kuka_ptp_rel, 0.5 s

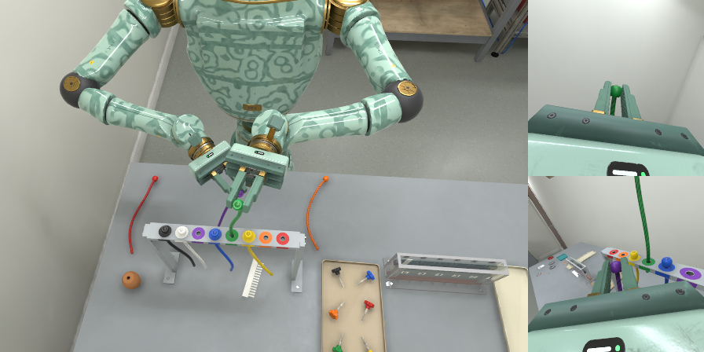R joints 72 40 -95 118 -10 -41 -77, 498 1 371, 70 70 -13, 71 -71 0, 18. L joints 89 26 -91 103 0 -76 -60, 622 30 566, 94 -23 25, -24 -97 0, 18. Torso joints 443. Base. Camera 887 95 1109, -51 -4 -86, -7 100 0

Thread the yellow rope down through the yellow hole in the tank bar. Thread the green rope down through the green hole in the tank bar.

R: PTP_REL {A1 0.04, A2 0.04, A3 0.00, A4 0.06, A5 0.05, A6 -0.03, A7 -0.01}
R: GRIP(0.4)
L: PTP_REL {A1 -1.06, A2 -1.37, A3 -1.99, A4 -1.06, A5 -1.79, A6 -1.44, A7 2.59}
L: GRIP(0.4)
